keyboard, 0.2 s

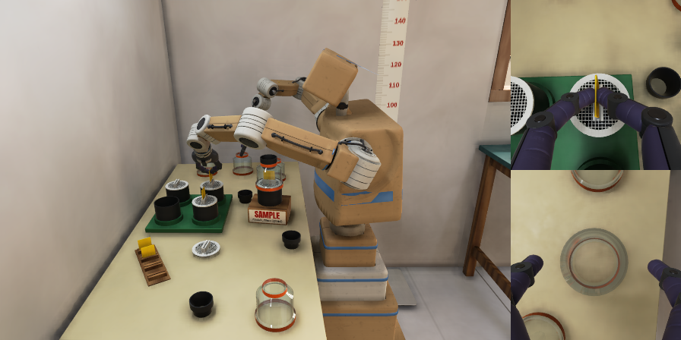R -84 554 1649, -41 91 1, 1 -1 100, 106, tips 0 -61 146, 0 61 147. L -193 520 1300, 2 77 64, 100 3 -6, 0, tips 0 7 145, 0 -6 146. Base. Camera 1431, -2 37 93, 100 4 0

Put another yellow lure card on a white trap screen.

R> x1 L> a1 f5
